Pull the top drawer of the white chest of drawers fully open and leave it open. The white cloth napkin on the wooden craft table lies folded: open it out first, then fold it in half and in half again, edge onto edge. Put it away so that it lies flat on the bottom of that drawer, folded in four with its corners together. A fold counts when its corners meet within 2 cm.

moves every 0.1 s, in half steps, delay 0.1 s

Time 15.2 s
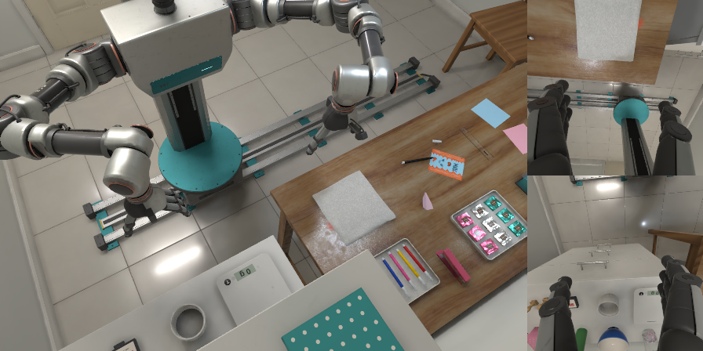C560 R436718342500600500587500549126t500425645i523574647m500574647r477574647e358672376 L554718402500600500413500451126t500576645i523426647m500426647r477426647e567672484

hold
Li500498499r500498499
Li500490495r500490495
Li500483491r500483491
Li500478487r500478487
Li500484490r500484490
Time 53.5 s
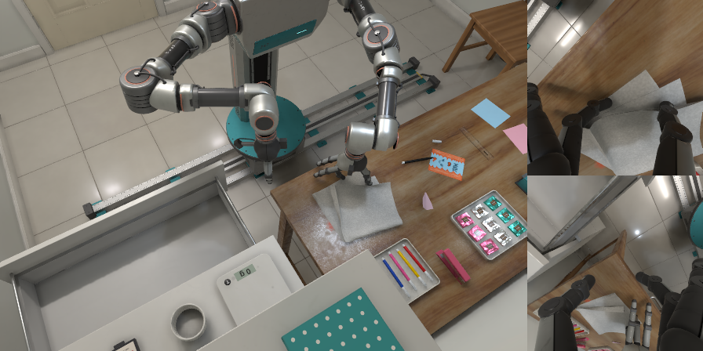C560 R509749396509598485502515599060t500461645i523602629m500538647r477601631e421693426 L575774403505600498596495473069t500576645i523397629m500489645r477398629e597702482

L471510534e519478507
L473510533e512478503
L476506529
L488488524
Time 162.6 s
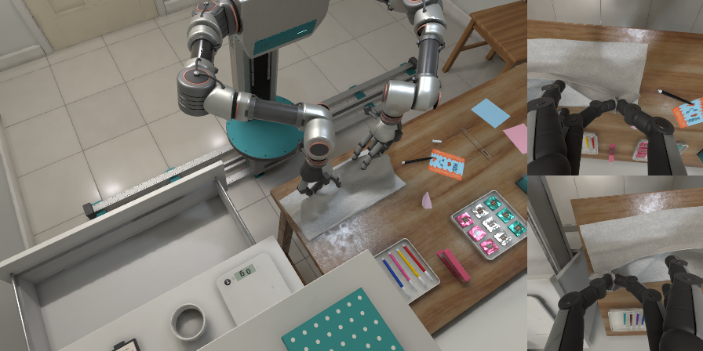C560 R543747376505599488587502549000t500489644i523578645m500504645r477580645e461686419 L598748411504599485588504548000t500510641i523422645m500494641r477422645e623677497

R528454451491500494500 L530454454486500499500
R528454451489500495500 L530454454486500499500t500472483
R528452451489500495500 L530454454486502499500
R528452451489500493500 L529454456486502499500
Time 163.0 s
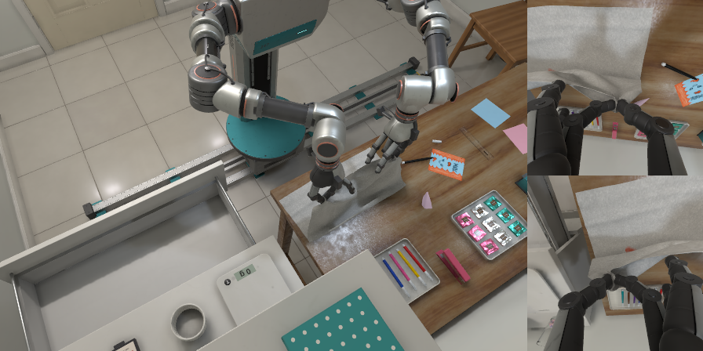C560 R549737366510598481587501549000t500489644i523578645m500504645r477580645e469683420 L605737401504597476588508547000t500510641i523422645m500494641r477422645e621676496

R526454453489500493500 L527456457488500499500
R526458455491500494500 L525458459488500499500m500538471
R524462461491500496500 L524462463488500499500
R521468466493500496500 L522468468490500498500
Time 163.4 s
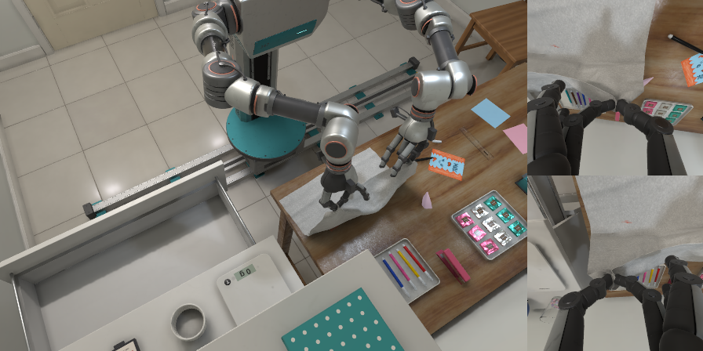C560 R555727355514596475587500549000t500489644i523578645m500504645r477580645e479681421 L611727391505594467589512545000t500510642i523422645m500494642r477422645e617677493

R515474473493500496500 L516474475492500498500
R512480478 L511482480492500498500
L505490489
R503496497498500500500 L501496496
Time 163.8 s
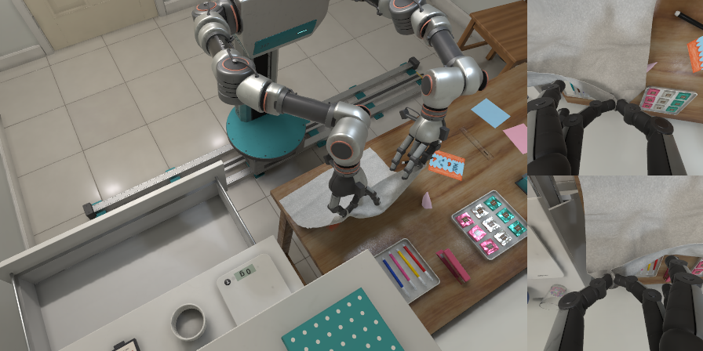C560 R559721349517594471587500549000t500489644i523578645m500504645r477580645e488681424 L615721385505592461589513544000t500510642i523422645m500494642r477422645e612679490

hold
L500500500
hold
hold
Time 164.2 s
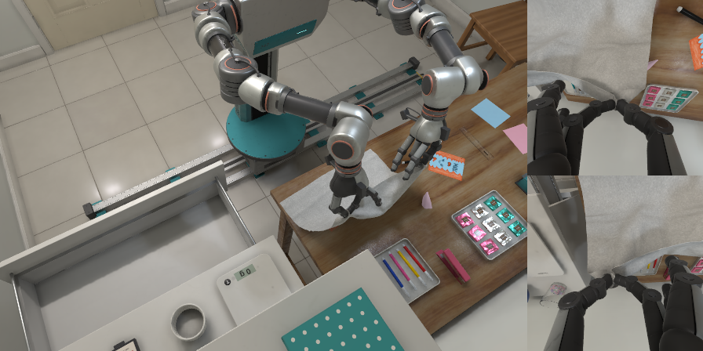C560 R559721348517594470587500549000t500489644i523578645m500504645r477580645e488681424 L615721385506592460589513544000t500510642i523422645m500494642r477422645e612679490

hold
L502500499
hold
hold
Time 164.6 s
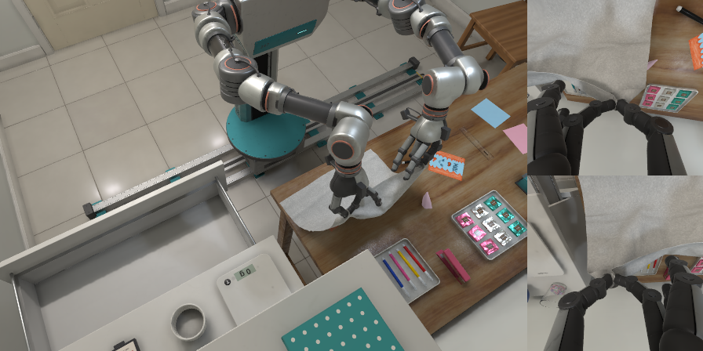C560 R559721348517594470587500549000t500489644i523578645m500504645r477580645e488681424 L615721385506592460589513544000t500510642i523422645m500494642r477422645e612679490

hold
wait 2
R498516500 L501516504
R494532501e481506493 L502532509
R489544503502500500500 L499542514502502500500
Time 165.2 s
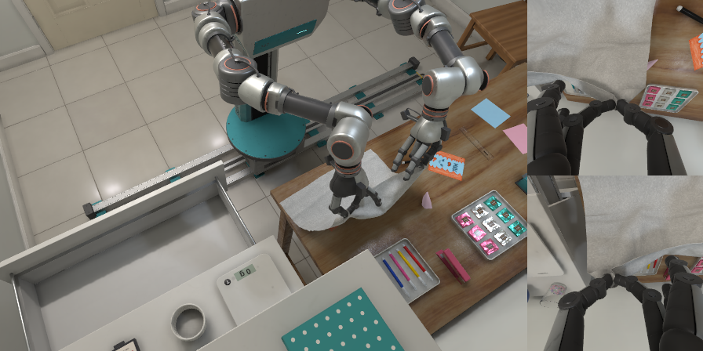C560 R559722348517594470587500549000t500489644i523578645m500504645r477580645e487681424 L615722385506592460589513544000t500510642i523422645m500494642r477422645e613680491

R483548510504500501500 L495546519504500501500
R481544520506500501500 L487544526506500501500
R479540528507500504500 L482538531510500502500
R477536534509500504500 L479534534512498503500
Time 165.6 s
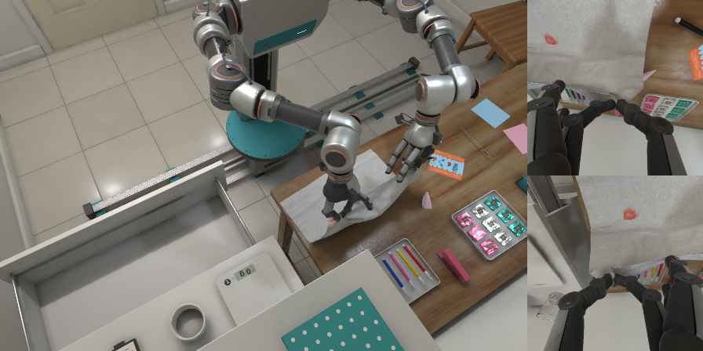C560 R556732351516595472587500549000t500489644i523578645m500504645r477580645e480684421 L614732389505593463589513544000t500510642i523422645m500494642r477422645e619680494

R477534534509500504500 L479534536512498503500
R477534534509500504500 L477534535512500501500
R477534535511500507500e476502496 L477534534512500501500
R477534535511500507500e476502498 L477534534512498501500
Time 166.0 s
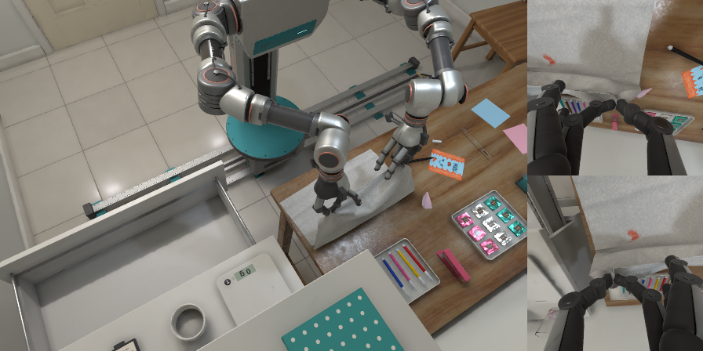C560 R551739358513597478587500549000t500489644i523578645m500504645r477580645e473686419 L609739397504595471588510546000t500510642i523422645m500494642r477422645e622679496

R479534534509500504500e472508497 L479534536512498501500
R479532534507500504500e472508497 L479532534512500501500
R478530532507500504500e474506498 L480530530510500502500
R483526527508500502500 L481526526508498502500
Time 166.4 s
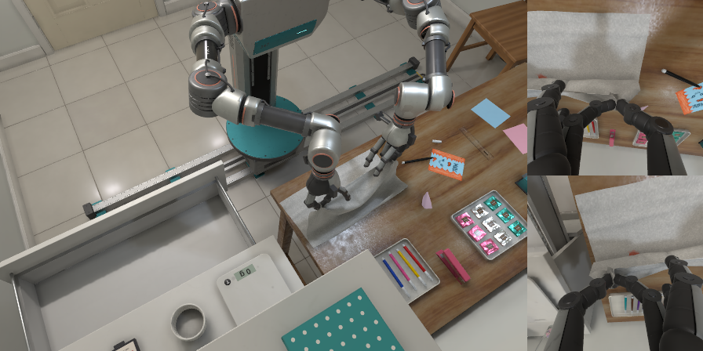C560 R546747366509598484587500549000t500489644i523578645m500504645r477580645e467687419 L604747405504598479588506547000t500510642i523422645m500494642r477422645e624679496

R489520520506500501500 L486520521508498502500
R493510511 L493512511
hold
R500500500 L500500500
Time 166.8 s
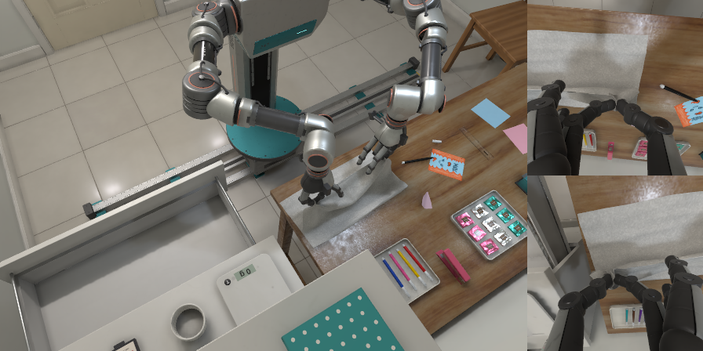C560 R543751370507599488587500549000t500489644i523578645m500504645r477580645e463689418 L601751409503599484587505548000t500510642i523422645m500494642r477422645e625680497

hold
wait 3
R493510511504500501500 L493510511502500500500
R486520521506500499500 L486520521503500503500
R481528526507500498500 L483528529505500505500
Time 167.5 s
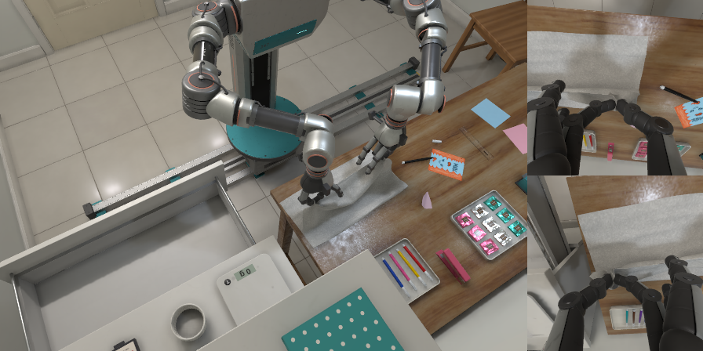C560 R542752371507599489587499549000t500489644i523578645m500504645r477580645e463689418 L601752410503599484587505548000t500510642i523422645m500494642r477422645e625680497

R478530530509498496500 L482530531506500508500
R478532532511498497500 L482532533506502508500
R478534532511500497500 L482534533506502508500
R480536530509500498500 L480536530506500508500e509508504
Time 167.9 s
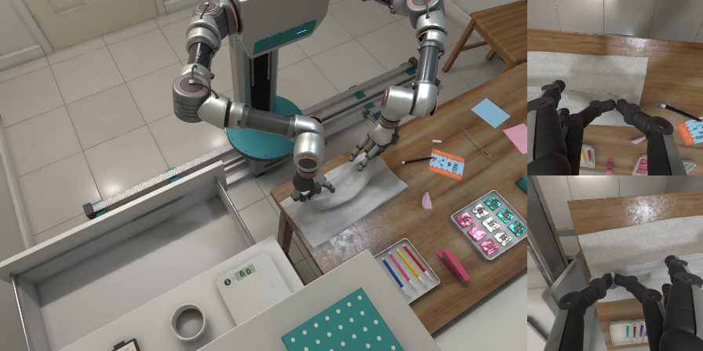C560 R538758378509599495587494550000t500489644i523578645m500504645r477580645e456692418 L597759416498599488587507548000t500510642i523422645m500494642r477422645e628682499

R481536528509500498500e475510502 L481536528506500508500
R482536524511500499500 L485534527505500505500
R485534519508500500500 L488534522505500505500
R490530516506500499500 L490530516505500505500
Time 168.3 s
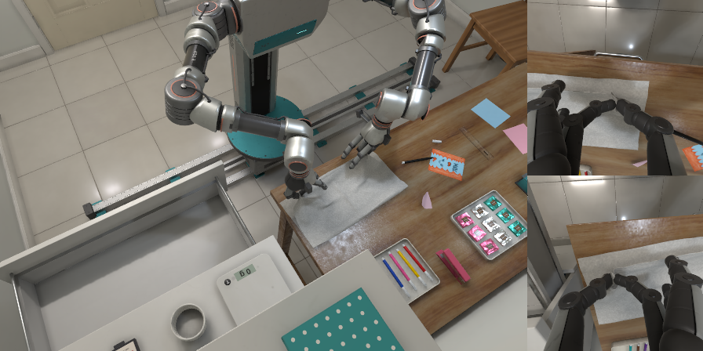C560 R533766384511599502587490549000t500489644i523578645m500504645r477580645e450695418 L592766423493599492587510548000t500510642i523422645m500494642r477422645e631684500

R493522513506500499500 L493522513503500505500
R494512507 L496510507
hold
hold
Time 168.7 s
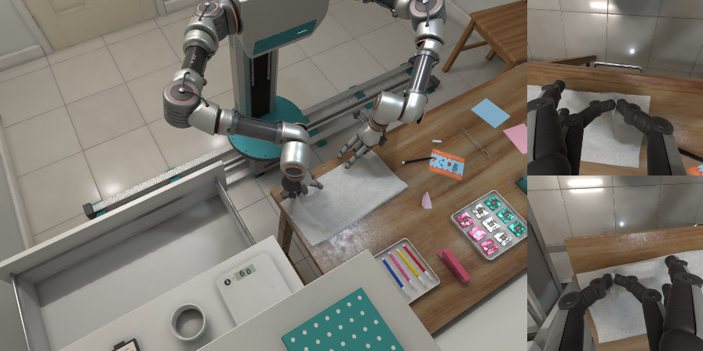C560 R532771387511599506587488548000t500489644i523578645m500504645r477580645e448698418 L591771426490599494587512549000t500510642i523422645m500494642r477422645e632687500

hold
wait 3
R502492499501500504500 L501492496504500499500
R505482495500498510500 L502482492509500496500
R506476493501498515500 L502472492512500493500
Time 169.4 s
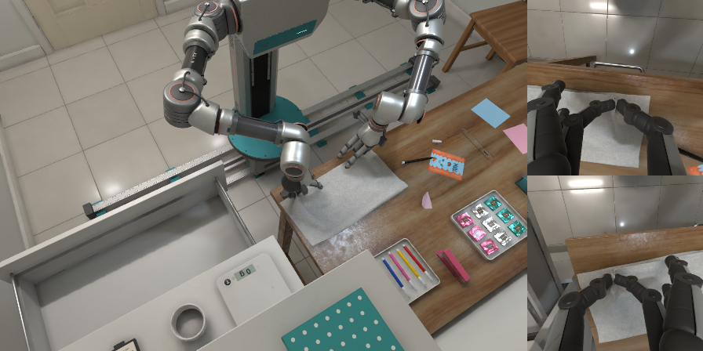C560 R532771387509599506587489549000t500489644i523578645m500504645r477580645e449698418 L591770425490599495587511549000t500510642i523422645m500494642r477422645e631687499

R505476495502500517500 L504468491515500491500
R503476495500500516500 L504470491515502491500
R506478493501500515500 L502472490512502493500
R505482495501500513500 L502476492510500494500
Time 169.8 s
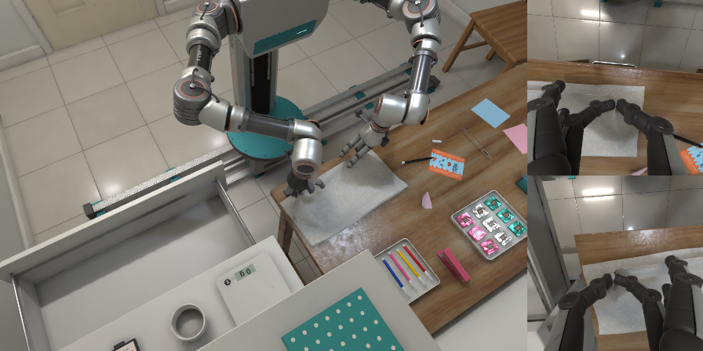C560 R533765385498600506587499549000t500489644i523578645m500504645r477580645e457694417 L592764424496600506587501549000t500510642i523422645m500494642r477422645e624685495

R503486497500500510500 L501482494508500494500
R500492498
R500496500500500502500 L500498500
hold
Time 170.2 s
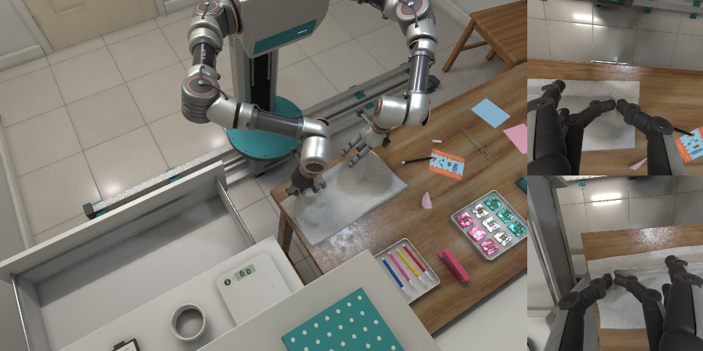C560 R533762384491599507587505549000t500489644i523578645m500504645r477580645e462692418 L592760423500599511587495548000t500510642i523422645m500494642r477422645e620685493

hold
hold
R498514501498500500500 L500512500
R498526501e494506501 L501526502498500500500
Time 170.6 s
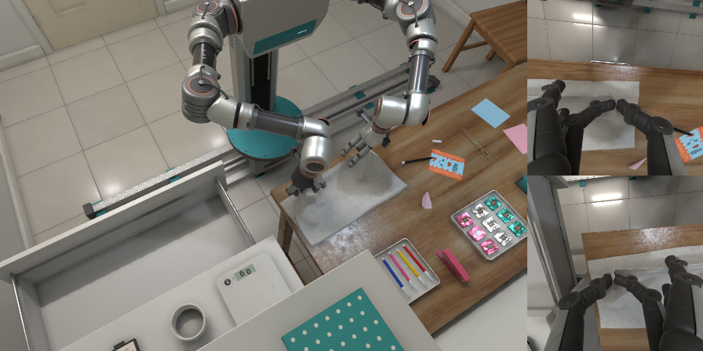C560 R533762385491599507587505549000t500489644i523578645m500504645r477580645e462692418 L592760423500599511587495548000t500510642i523422645m500494642r477422645e620684493

R498532501497500497500e494506499 L500530502497500497500
R501528504497500497500 L498528501495500497500
R503520505497500497500 L490520498494500499500
R509512506497500495500 L485510492494500501500
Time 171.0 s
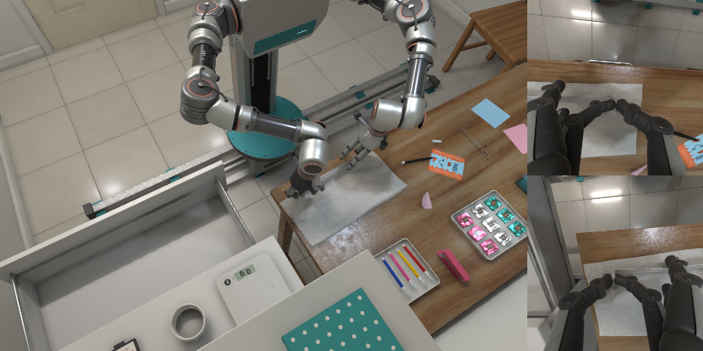C560 R533768385492600504587505549000t500489644i523578645m500504645r477580645e461694417 L592766423501600509587495548000t500510642i523422645m500494642r477422645e621686493

R515508508498500491500 L481508485493500504500
R517508506500500490500 L479508485492498506500
R515508506501500488500 L479512485490498508500
R513508505501500486500 L483516487490500508500
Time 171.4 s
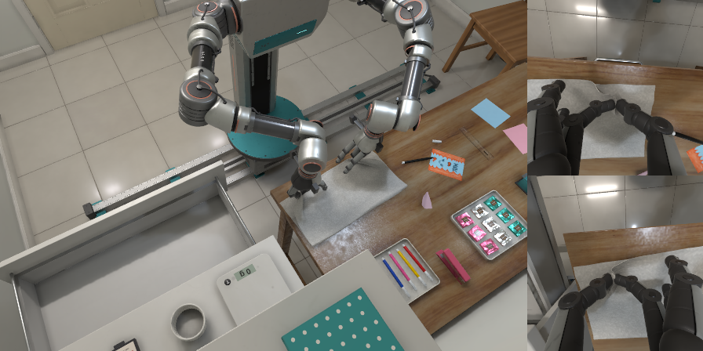C560 R536770386497600503587501549000t500489644i523578645m500504645r477580645e460695417 L588768420499600504587499549000t500510642i523422645m500494642r477422645e620688492

R511508505501500486500 L488518491490500508500
R510508502501500488500 L492516492492500508500
R506506501502500490500 L495512495494500509500
R502504500504500493500 L499510498494500507500
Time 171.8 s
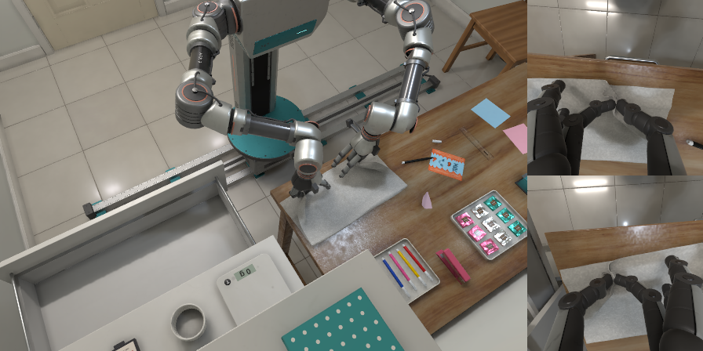C560 R539772387507600504587492549000t500489644i523578645m500504645r477580645e457698417 L585772418493600497587508549000t500510642i523422645m500494642r477422645e622691493

R500502500503500495500 L500506500
hold
L500500500
hold
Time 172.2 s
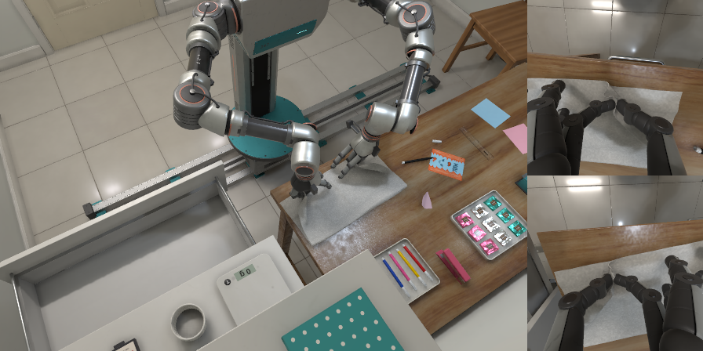C560 R539773388511599506586488549000t500489644i523578645m500504645r477580645e455699417 L585773417490599494587511549000t500510642i523422645m500494642r477422645e624692493

R498500500 L501500502
R492500500 L506500508
R486500499 L511500515
R484500500 L512500519
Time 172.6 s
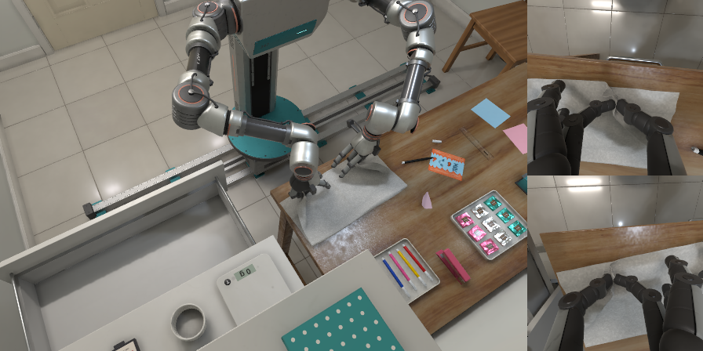C560 R538773387511599506586488549000t500489644i523578645m500504645r477580645e454699417 L586773418490599494587511549000t500510642i523422645m500494642r477422645e624691494

R482500500 L513500522
R480500497 L515502522
R480502497 L516502520
R484502500 L514500518
